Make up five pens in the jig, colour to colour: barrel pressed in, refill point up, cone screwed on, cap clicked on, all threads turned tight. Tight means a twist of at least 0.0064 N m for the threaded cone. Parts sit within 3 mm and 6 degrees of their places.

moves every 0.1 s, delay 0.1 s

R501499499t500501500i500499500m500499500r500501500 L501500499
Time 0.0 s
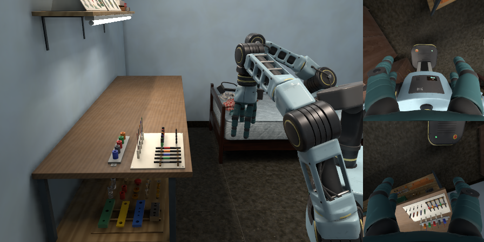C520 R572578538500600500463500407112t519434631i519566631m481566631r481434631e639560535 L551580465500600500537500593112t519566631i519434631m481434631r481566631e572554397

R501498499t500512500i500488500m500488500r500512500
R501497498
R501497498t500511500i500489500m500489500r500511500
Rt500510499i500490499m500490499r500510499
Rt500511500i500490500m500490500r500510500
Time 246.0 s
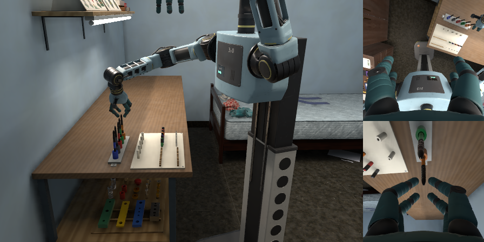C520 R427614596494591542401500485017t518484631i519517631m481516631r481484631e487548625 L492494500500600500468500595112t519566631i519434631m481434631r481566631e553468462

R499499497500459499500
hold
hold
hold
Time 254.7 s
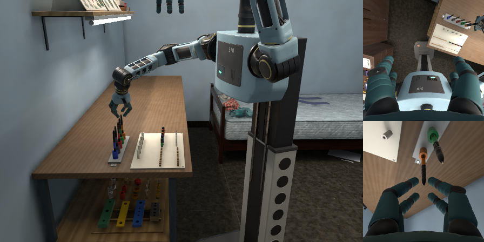C520 R426614596479590537415502448017t518483631i519516631m481517631r481483631e490546629 L492494500500600500468500595112t519566631i519434631m481434631r481566631e552468462

hold
R501499499
hold
hold
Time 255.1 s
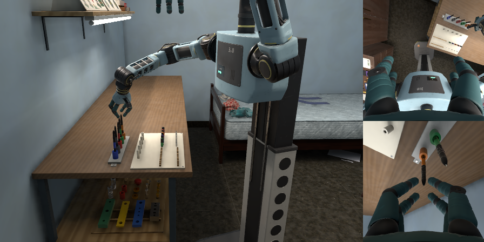C520 R426614595477591536417502444017t518483631i519516631m481517631r481483631e490546629 L492494500500600500468500595112t519566631i519434631m481434631r481566631e553468462

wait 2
Rt500505500i500495500m500495500r500506500
R501500499
Rt500505500i500495500r500506500
Rt500505500i500495500m500495500r500506500
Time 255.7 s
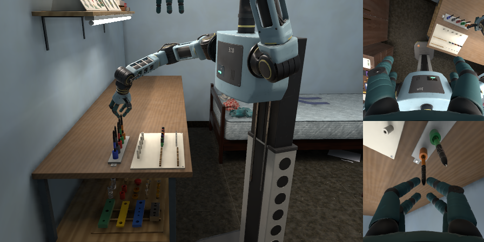C520 R426614595477591536417502444008t518488631i519512631m481513631r481488631e490546629 L492494500500600500468500595112t519566631i519434631m481434631r481566631e553468462

Rt500505500i500495500m500495500r500506500
Rt500503500i500498500r500506500
Rt500499500i500500499m500495500
Ri500500499m500495500
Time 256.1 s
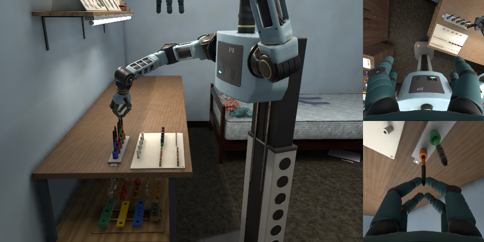C520 R426614595477591536417502444006t518489632i519511631m481508631r481494632e490546629 L492494500500600500468500595112t519566631i519434631m481434631r481566631e553468462

Rt500505498i500493497m500496498r500505497
Ri500493498r500506497
R502499500500508500500i500493498
R503499500500521501500
R504499501500539501500m500496498
